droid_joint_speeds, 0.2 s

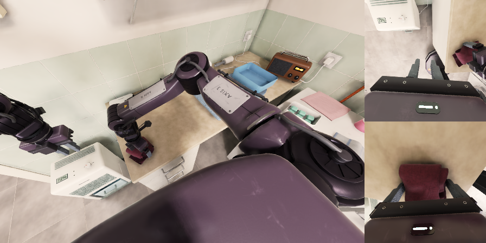R joints 91 1 -117 82 -63 5 57, 446 38 875, -1 0 -100, -90 -43 0, 110. L joints 120 49 -123 104 -75 16 -44, 481 262 1041, 0 0 -100, -9 -100 0, 28. Torso joints 791. Base. Camera 120 -32 1491, 51 -27 -82, -47 -88 0

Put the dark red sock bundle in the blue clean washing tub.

[0.00, 0.00, 0.00, 0.01, -0.01, 0.00, 0.00, 0.36, 0.00, 0.00, 0.00, 0.00, 0.00, 0.00, 0.00, 0.74, 0.000, 0.000, 0.000, 0.00]
